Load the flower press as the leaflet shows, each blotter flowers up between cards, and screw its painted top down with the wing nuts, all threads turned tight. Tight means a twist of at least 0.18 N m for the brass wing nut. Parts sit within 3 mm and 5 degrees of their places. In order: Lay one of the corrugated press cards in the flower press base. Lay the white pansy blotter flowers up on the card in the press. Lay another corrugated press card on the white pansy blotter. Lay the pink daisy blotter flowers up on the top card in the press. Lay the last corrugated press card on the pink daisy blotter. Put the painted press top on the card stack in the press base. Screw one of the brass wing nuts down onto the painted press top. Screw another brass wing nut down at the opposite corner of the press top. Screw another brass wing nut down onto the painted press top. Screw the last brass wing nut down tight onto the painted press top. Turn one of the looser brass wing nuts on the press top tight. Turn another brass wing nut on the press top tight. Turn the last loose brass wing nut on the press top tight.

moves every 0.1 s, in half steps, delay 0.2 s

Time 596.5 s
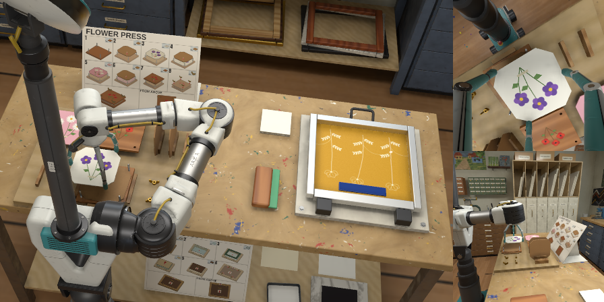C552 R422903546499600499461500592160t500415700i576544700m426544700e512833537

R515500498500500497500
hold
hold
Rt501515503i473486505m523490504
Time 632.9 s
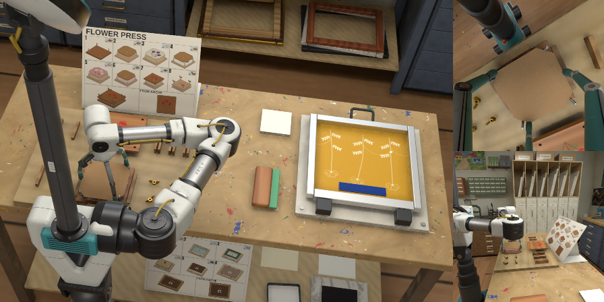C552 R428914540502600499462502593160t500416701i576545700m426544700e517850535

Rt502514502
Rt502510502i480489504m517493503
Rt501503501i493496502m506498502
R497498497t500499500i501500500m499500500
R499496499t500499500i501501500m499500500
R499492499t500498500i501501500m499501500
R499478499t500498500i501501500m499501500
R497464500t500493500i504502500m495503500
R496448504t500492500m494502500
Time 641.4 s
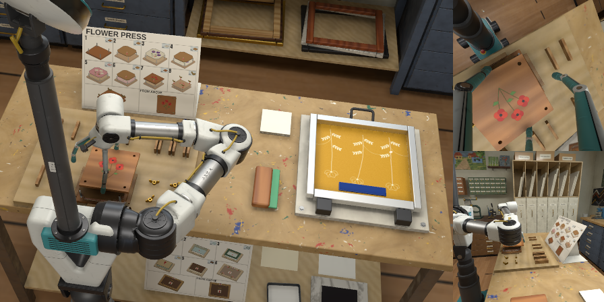C552 R417903546474597504465487593163t500402699i559534706m417550699e524852531

R485512487t501519505
Rt501519505
Rt501519505
R497500497t501518505
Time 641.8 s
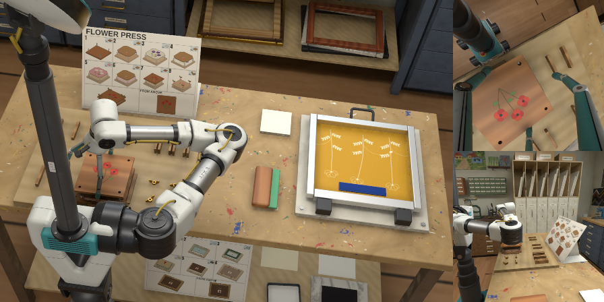C552 R414904542474596503464487592163t500403699i559534706m417550699e521853532

Rt501518505
Rt501518506
Rt501518506
R497500497t501519506
R497504497t501519505
R497508497t501519505
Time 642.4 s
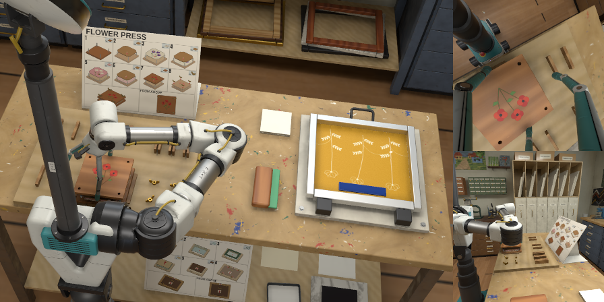C552 R413905542474596503464487592163t500402699i559534706m417550699e521854532

R499510499t501519505
R499512499t501518505m520474507
R499512499t501518505
R497512497
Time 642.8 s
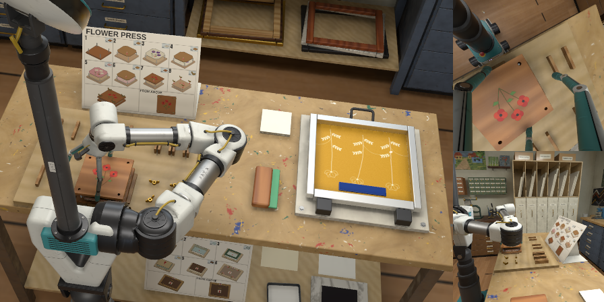C552 R413907542474596503464487592163t500402699i559534706m416550699e521855532

R497510497
R497510497
R500512497
R500510497499500499500
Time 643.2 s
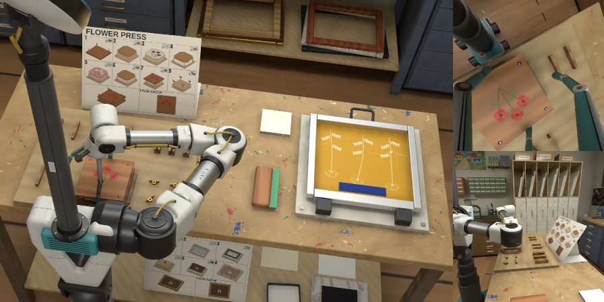C552 R413909542474596503464487592163t500402699i559534706m416550699e521856532

hold
hold
hold
R497500497t501514504m517484506
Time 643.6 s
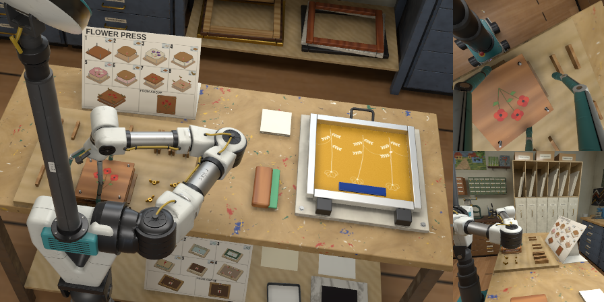C552 R413911542474596503464488592163t500402699i559534706m417550699e522858532

Rt500505502m505494503
R497498497t500499500m499500500
Rt500498499i501501500m498499499
Rt500498499i502501501m498499499
Rt500498499i503502501m498500499
Rt500495496i510506498m495502497
Rt500490493i525514489m490504492
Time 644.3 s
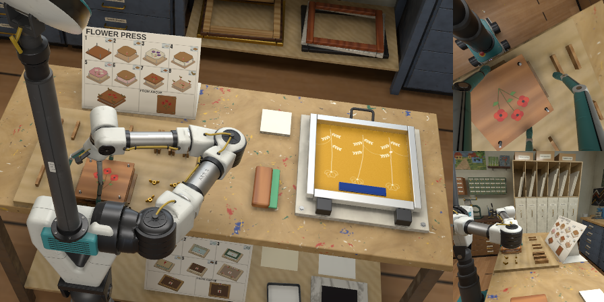C552 R413911542474597502464488592168t500399697i561536707m414552697e521858532

Rt500493495i526515487m493503494
Ri519511490m496501498
Ri510505494
Ri505503497
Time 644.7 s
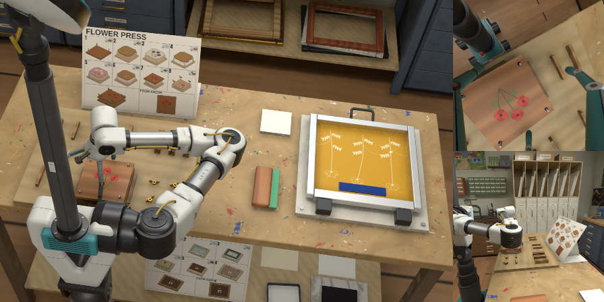C552 R413911542474597502464488592175t500391691i589552695m405556691e521857532

hold
hold
R497494500i501500500
R499484499
R499474499
